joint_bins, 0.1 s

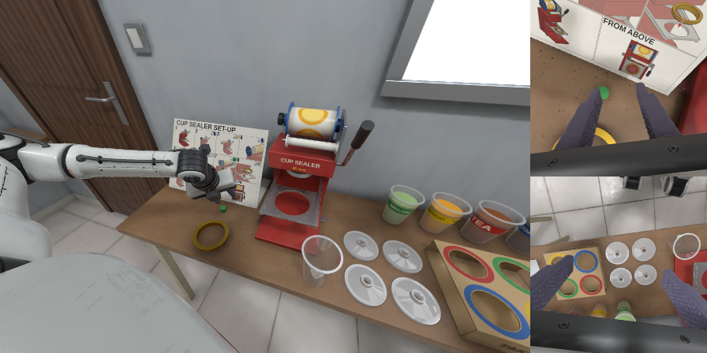R joints 155 26 -125 81 -36 102 -138, 405 -174 436, 0 0 -100, 0 100 0, 128. L joints 109 86 -123 128 53 -69 -81, 440 422 79, 46 21 -86, 70 -69 20, 50. Torso joints 298. Base. Head 34 37. Camera 142 49 521, 66 45 -60, 56 -83 0

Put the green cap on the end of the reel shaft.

128 128 128 128 128 128 128 255 123 120 126 123 126 123 130 101 128 128 128 128 128 128
